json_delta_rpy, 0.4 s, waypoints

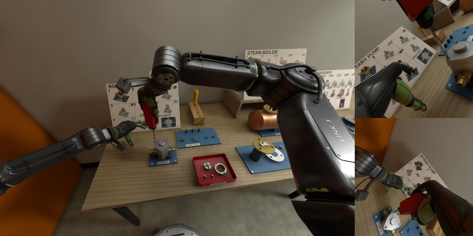R 474 47 281, 2 3 -100, 85 52 3, 34, tips 0 22 122, 22 67 125, 6 75 125, -13 65 122, -28 85 110. L 541 140 88, 29 -18 -94, -79 51 -34, 92, tips 15 7 124, 23 -100 126, 6 -100 125, -10 -40 66, -21 -39 60. Base. Head -8 40. Camera 105 -10 557, 76 -11 -65, -14 -99 0

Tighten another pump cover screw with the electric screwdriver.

{"right": {"position": {"x": 0.3, "y": -2.4, "z": 1.3}, "rotation": {"roll": -0.5, "pitch": 0.7, "yaw": 15.1}, "grip": 0.21, "thumb": {"thumb_x": 27.8, "thumb_y": 39.3, "thumb_z": -14.7}, "index": {"index_x": -1.5, "index_y": -17.2, "index_z": -5.5}, "middle": {"middle_x": -2.3, "middle_y": -19.0, "middle_z": -5.1}, "ring": {"ring_x": 0.0, "ring_y": -0.3, "ring_z": -0.1}}, "left": {"position": {"x": 0.9, "y": 0.0, "z": -0.7}, "grip": 0.95, "thumb": {"thumb_x": 0.1, "thumb_y": -0.1, "thumb_z": 0.0}, "middle": {"middle_x": 0.0, "middle_y": -0.1, "middle_z": 0.0}, "ring": {"ring_x": 0.0, "ring_y": 0.0, "ring_z": -0.1}, "little": {"little_x": 0.2, "little_y": 0.1, "little_z": 0.1}}, "base": {"forward": 0.0, "left": -0.1, "turn_left": 0.0}}
